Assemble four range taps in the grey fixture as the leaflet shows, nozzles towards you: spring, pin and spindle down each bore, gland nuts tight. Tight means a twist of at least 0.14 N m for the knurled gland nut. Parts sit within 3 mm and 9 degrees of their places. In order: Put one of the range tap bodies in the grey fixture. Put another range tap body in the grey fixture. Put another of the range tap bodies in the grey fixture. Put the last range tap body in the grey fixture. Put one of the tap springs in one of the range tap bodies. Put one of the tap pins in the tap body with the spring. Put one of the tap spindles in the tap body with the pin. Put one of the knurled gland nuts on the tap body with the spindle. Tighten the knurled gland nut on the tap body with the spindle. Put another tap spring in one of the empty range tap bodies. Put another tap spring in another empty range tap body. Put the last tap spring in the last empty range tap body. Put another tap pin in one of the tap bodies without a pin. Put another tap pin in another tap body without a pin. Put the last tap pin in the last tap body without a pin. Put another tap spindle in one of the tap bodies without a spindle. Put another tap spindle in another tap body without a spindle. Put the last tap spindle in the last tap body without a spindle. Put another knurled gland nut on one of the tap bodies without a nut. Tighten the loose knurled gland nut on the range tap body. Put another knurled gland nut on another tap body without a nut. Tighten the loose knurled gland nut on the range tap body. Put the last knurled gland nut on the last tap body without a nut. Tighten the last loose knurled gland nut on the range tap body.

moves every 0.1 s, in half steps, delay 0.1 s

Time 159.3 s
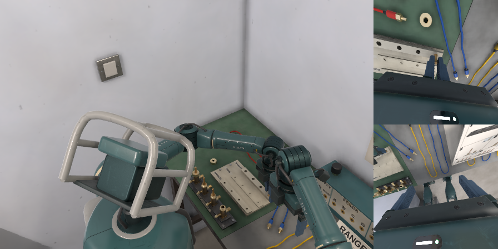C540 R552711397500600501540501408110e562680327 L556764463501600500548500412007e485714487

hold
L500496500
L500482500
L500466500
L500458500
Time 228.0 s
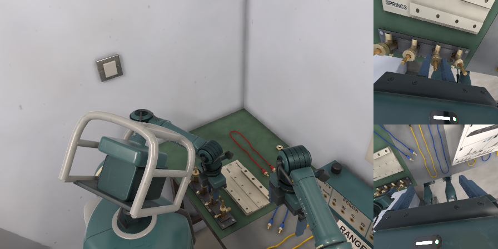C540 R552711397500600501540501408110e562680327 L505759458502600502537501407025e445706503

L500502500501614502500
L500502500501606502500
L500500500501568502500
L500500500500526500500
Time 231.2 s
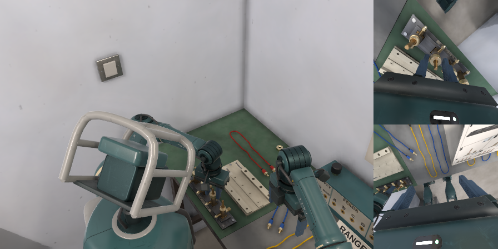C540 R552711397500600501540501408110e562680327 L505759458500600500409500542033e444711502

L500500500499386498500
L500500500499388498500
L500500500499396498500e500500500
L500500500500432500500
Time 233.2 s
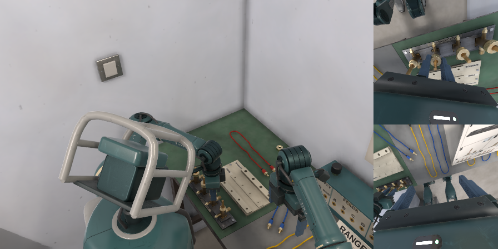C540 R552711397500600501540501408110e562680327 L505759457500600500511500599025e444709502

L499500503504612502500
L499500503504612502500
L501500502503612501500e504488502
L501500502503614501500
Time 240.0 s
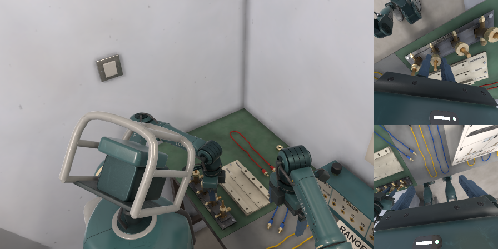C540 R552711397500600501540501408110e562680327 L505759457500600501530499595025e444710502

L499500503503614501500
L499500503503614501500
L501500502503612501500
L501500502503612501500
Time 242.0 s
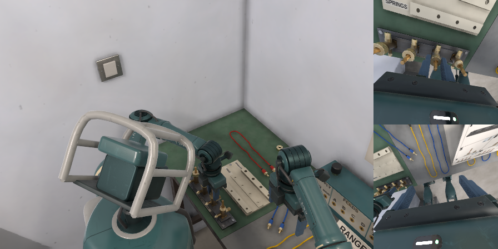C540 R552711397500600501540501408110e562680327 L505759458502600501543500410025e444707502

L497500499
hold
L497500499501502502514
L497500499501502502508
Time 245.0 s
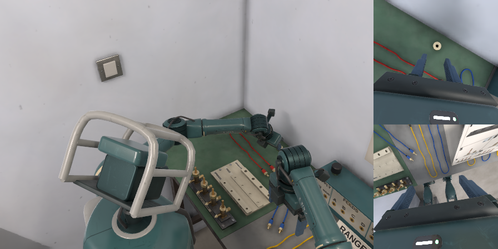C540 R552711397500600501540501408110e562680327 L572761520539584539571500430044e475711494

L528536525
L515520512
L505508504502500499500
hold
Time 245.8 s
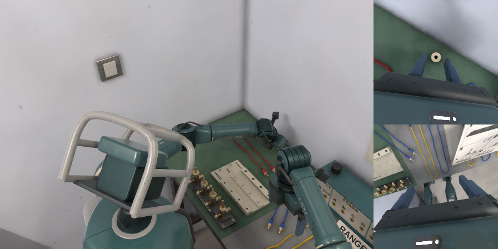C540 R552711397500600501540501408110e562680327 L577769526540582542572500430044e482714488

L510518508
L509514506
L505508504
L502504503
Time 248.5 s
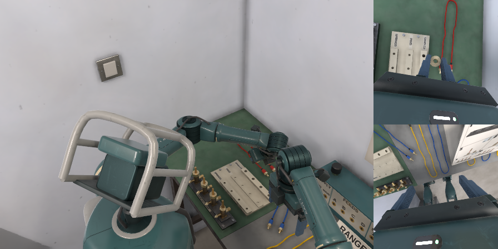C540 R552711397500600501540501408110e562680327 L547752493476582552591500542025e488704487

L444476433499424503500e515434493
Re500496500 L444478429498424501500e507442496
L447480427498424501500e496450500
L445480424498424501500e487454506
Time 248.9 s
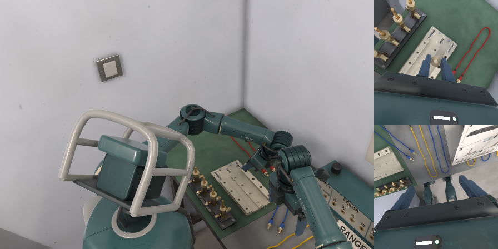C540 R552711397500600501540501408110e562679327 L535747478452582533557500582025e491691485

L443480420498426501500e477452512
L441480414500426500500e472452515
L439482411498426501500e462462522
L438488409498432501500e456484528
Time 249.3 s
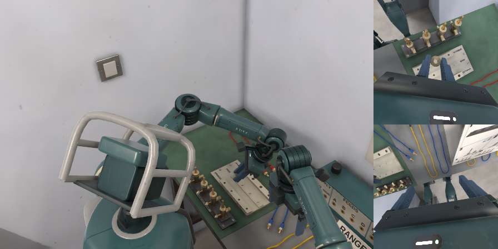C540 R552710397500600501540501408110e562679327 L524743462443582504507500600025e487681487

L441496414498442501500e458496527
L457508435498462501500
L473520460498480501500
L488516481
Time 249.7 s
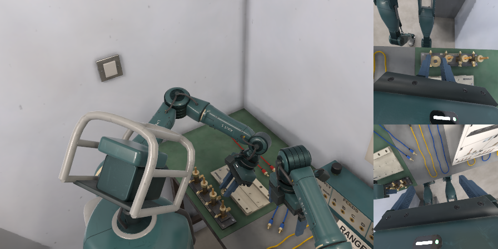C540 R552711397500600501540501408110e562680327 L513743445446582481468500595025e479679492

L497508495
hold
L500500500
L500500500
L500504500
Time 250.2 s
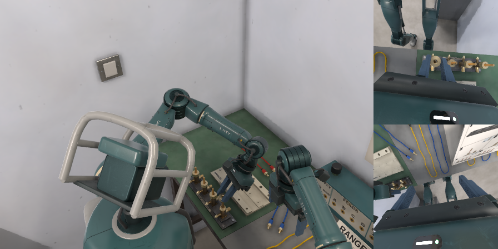C540 R552711397500600501540501408110e562680327 L511745443446581479465501594025e479680492

L500508500
L500512500
L500512500
L500512500
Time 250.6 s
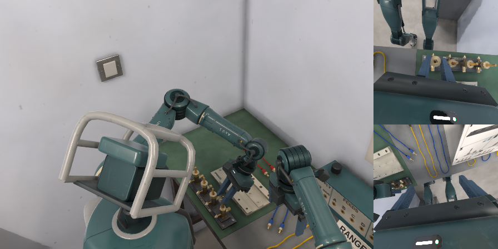C540 R552711397500600501540501408110e562680327 L511747443446581479465501594025e479681492

L500510500
L498510501
L498512501
L500512500
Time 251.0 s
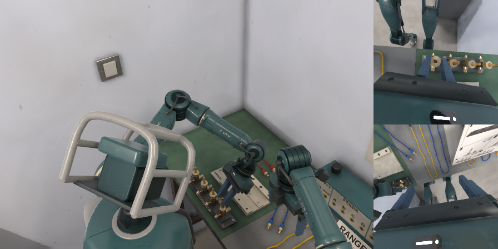C540 R552711397500600501540501408110e562680327 L511749443446581479465501594025e479682492

L502512499
L500510500500498500500
L500510500
L500510500
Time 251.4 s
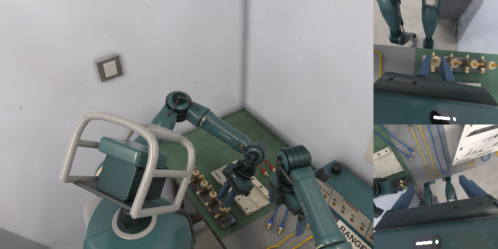C540 R552711397500600501540501408110e562680327 L511751443446581479465501594025e480683492

L500512500
L500512500
L500512500
L500512500
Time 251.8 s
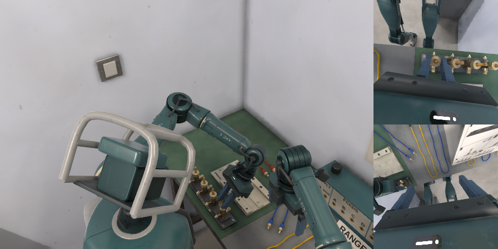C540 R552711397500600501540501408110e562680327 L511754443446581479464501593025e480684492

L500512500
L500510500
L500510500
L500512500
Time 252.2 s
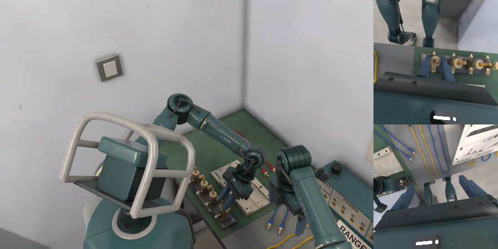C540 R552711397500600501540501408110e562680327 L511756443446581479465501593025e480685492

L500512500
L500500500
hold
hold
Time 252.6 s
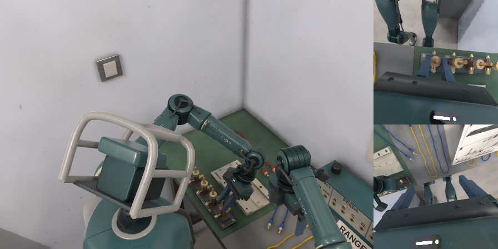C540 R552711397500600501540501408110e562680327 L511757443446581479464501593025e481686492

hold
hold
hold
L500500500500500500514
L500500500500500500511
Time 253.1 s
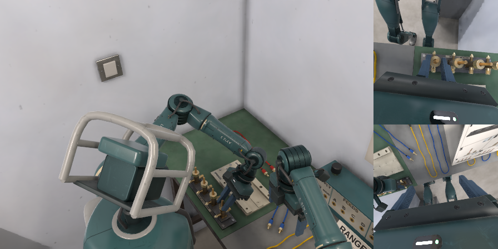C540 R552711397500600501540501408110e562680327 L511757443446581479464501593025e481686492

hold
hold
L500500500502496496500
L502502499507484481500
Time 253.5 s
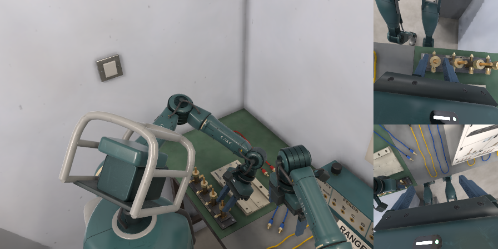C540 R552711397500600501540501408110e562680327 L511757443446581479465501593036e481686492

L502502499513472468500
L502502499519466462500
L503504501523466465500
L503504501524466466500
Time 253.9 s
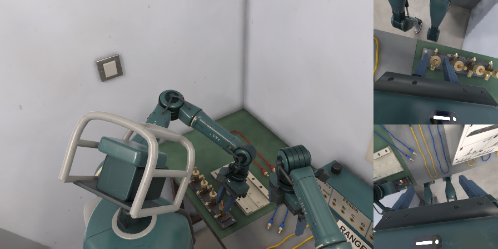C540 R552711397500600501540501408110e562680327 L512757443466592479449501586036e472683496

L504504502525466468500
L504504502528466469500
L503502501525470472500
L502500499515482483500
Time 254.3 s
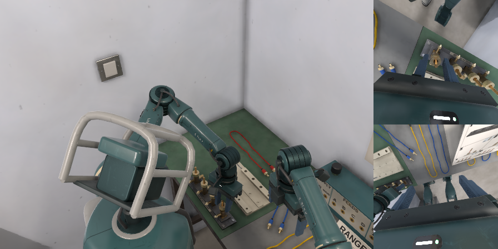C540 R552711397500600501540501408110e562680327 L512758444492599492430500571036e466679498

hold
hold
L501500502501544502478e502494499
L498500501501588502500
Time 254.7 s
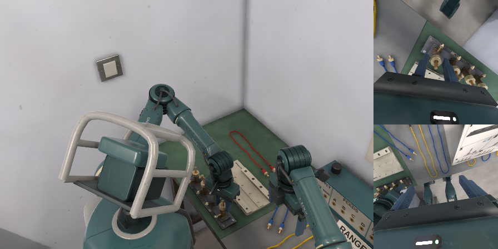C540 R552711397500600501540501408110e562680327 L513758444500600499424501565036e466678498

L500500500500606500500
L500502500500606500500e500498500
L500500500500608500500
L500500500500608500500
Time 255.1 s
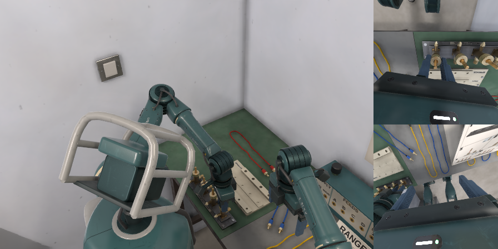C540 R552711397500600501540501408110e562680327 L512758444499600500483500599025e466678498

L500500500500608500500e500500500
L500500500500608500500
L500500500500608500500
L500500500500608500500e500500500
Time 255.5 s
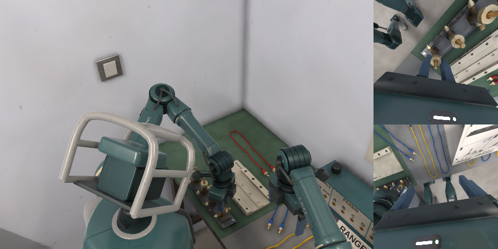C540 R552710397500600501540501408110e562680327 L512758444499600501557500582025e466678498

L500500500500608500500
L502500499500608500500
L502502499500608500500e502496499
L500502500499608498500
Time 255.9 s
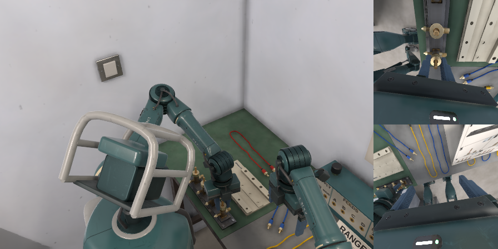C540 R552711397500600501540501408110e562680327 L512758444499600501598500518025e466678498

L500502500499606498500
L502502499500606500500
L502502499500608500500e503498498
L502502499499608498500
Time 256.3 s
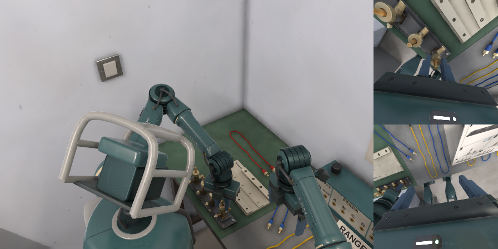C540 R552711397500600501540501408110e562680327 L512758444500600501583500444025e466678498

L502502499499608498500
L502502499499608498500e498502501
L502502499498608501500
L502502499500608500500
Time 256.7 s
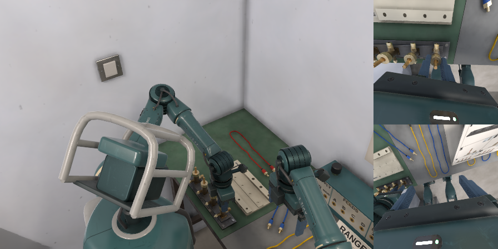C540 R552710397500600501540501408110e562680327 L512758444501600501519501402025e466678498

L501502497499608498500e497500502
L499502498499600498500
L502502499498564501500
L502500499498526501500
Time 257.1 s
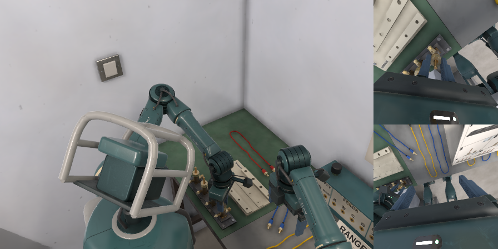C540 R552711397500600501540501408110e562680327 L512758444501600500446501416025e466678498

hold
hold
hold
L499500498499454498515
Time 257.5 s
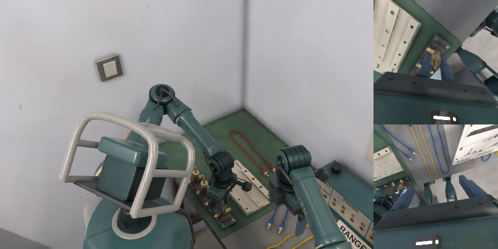C540 R552711397500600501540501408110e562680327 L512758444501600500437500422025e466678498

L499500498499408498509e499494498
L500502500500388500500
L501500502500386500500
L500502500498386501500
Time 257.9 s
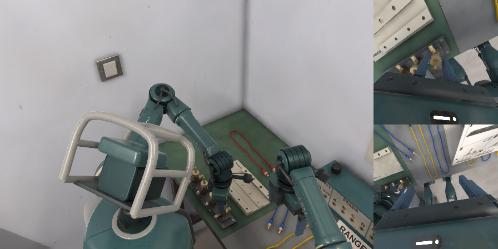C540 R552711397500600501540501408110e562680327 L512758444501600500484500401034e466678498

L500500500498386501500e500500500
L500500500500386500500
L500500500500386500500
L500500500500386500500e500498500
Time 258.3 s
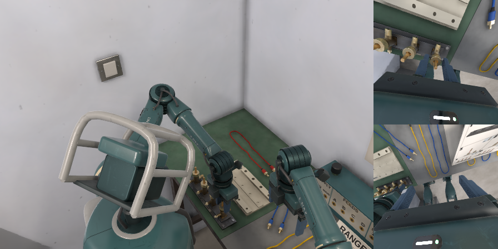C540 R552710397500600501540501408110e562680327 L512758444501600501562500421034e466678498

L501500502500386500500
L500500500500386500500
L500500500500388500500e500498500
L500500500500388500500
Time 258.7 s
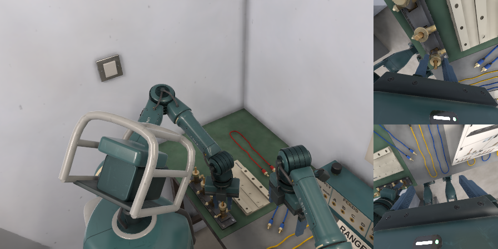C540 R552711397500600501540501408110e562680327 L512759444500600501600500492034e466679498

L500500500500386500500
L498500501500386500500e497500502
L500500500500388500500
L500500500500386500500e500496500
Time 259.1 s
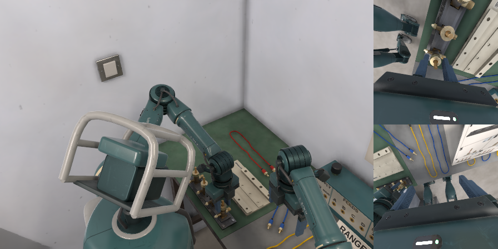C540 R552711397500600501540501408110e562680327 L512759444499600501574500567034e466678498

L500500500500386500500
L500500500500386500500
L500500500500386500500e500498500
L500500500500386500500
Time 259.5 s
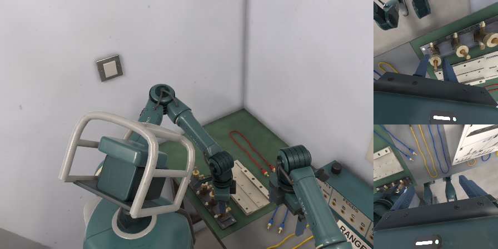C540 R552711397500600501540501408110e562680327 L512759444499600500501500600034e466679498

L500500500500386500500
L500500500500386500500e498500501
L500500500500388500500
L500500500500388500500e500498500
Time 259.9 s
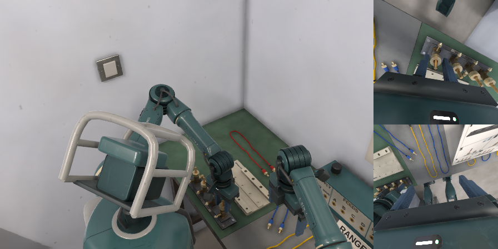C540 R552711397500600501540501408110e562680327 L513759444500600499427500568034e466678498

L500500500500386500500
L500500500500386500500e500498500
L500500500500394500500
L500500500500432500500
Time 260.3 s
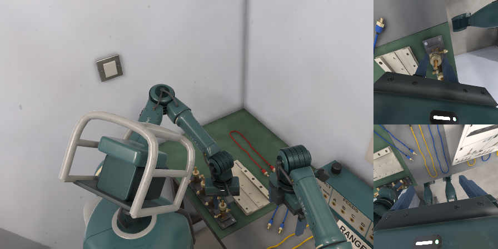C540 R552711397500600501540501408110e562680327 L513759444501600499400500493034e466678498

hold
L501500502500496500500
hold
L500500500500508500480
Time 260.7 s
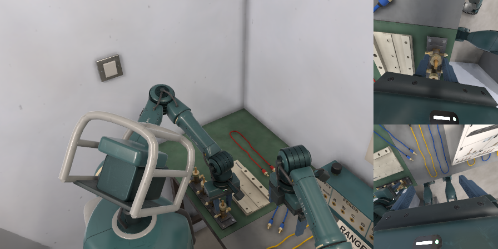C540 R552711397500600501540501408110e562680327 L513758444501600499407501464034e466679498

L499500498500546500500e500496500
L500500500500588500500
L500500500500608500500e502496496
L500500500500612500500
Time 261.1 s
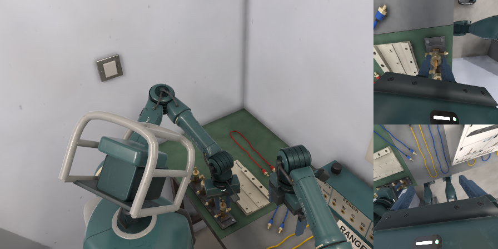C540 R552711397500600501540501408110e562680327 L513758444501600499400501495025e466678498

L500500500500614500500
L500500500500614500500e502500499
L500500500500614500500
L500500500500614500500
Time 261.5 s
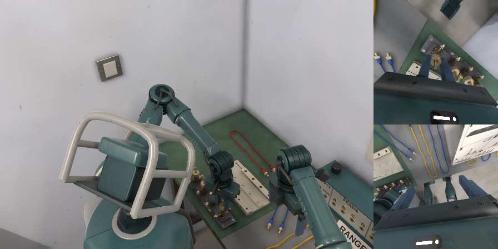C540 R552710397500600501540501408110e561680327 L513759444500600499428501569025e466678498

L500500500500614500500e502498499
L500500500500612500500
L500500500502614499500
L500500500502614499500e500498500
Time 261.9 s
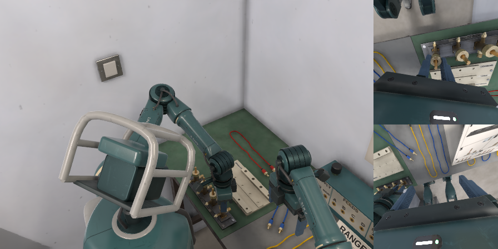C540 R552711397500600501540501408110e562680327 L512759444499600499501501600025e466678498

L500500500499614498500
L501500502500614500500
L501500502500614500500e500498500
L501500502502614499500
